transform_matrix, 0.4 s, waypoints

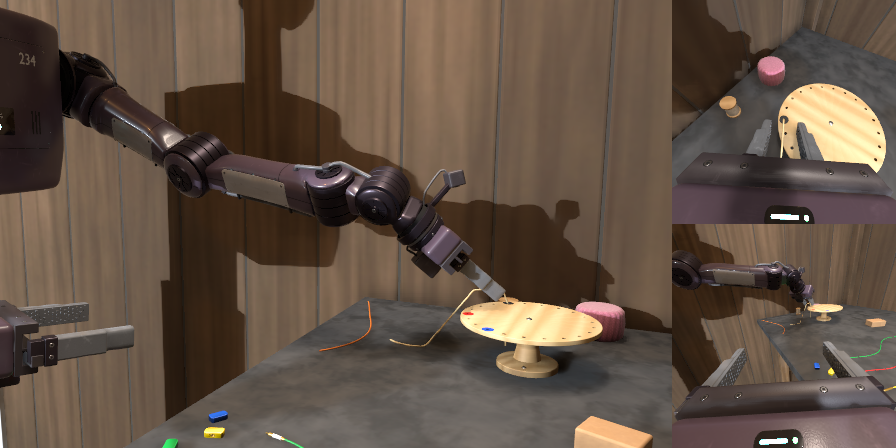R 430 -227 910, 55 83 -8, 83 -55 1, 110. L 831 127 891, 73 22 -64, 29 -96 0, 36. Camera 819 -752 1101, -24 96 -14, 97 24 0
right matrix: 0.033 0.835 0.550 0.430 0.071 -0.551 0.832 -0.227 0.997 0.012 -0.077 0.910; gripper: 0.110
left matrix: 0.615 0.294 0.732 0.831 0.192 -0.956 0.222 0.127 0.765 0.004 -0.644 0.891; gripper: 0.036

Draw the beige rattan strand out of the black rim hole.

right matrix: 0.032 0.835 0.550 0.430 0.072 -0.551 0.832 -0.228 0.997 0.013 -0.077 0.910
left matrix: 0.605 0.290 0.742 0.831 0.184 -0.957 0.224 0.127 0.775 0.001 -0.632 0.890; gripper: 0.000
